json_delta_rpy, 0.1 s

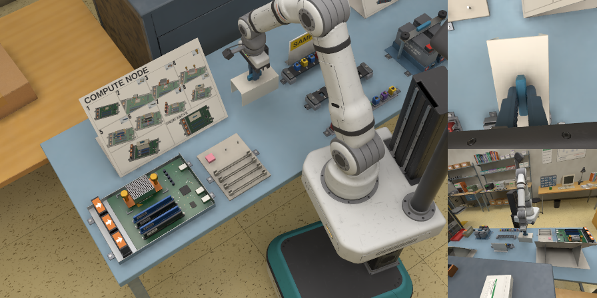R 187 -437 175, 0 0 -100, 20 -98 0, 11. Base. Camera 578 657 1558, -13 -52 -84, -94 33 -6

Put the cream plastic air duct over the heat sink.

{"arm": {"position": {"x": 3.4, "y": 6.4, "z": 0.5}, "rotation": {"roll": -0.2, "pitch": 0.0, "yaw": 0.3}, "grip": 0.00}}
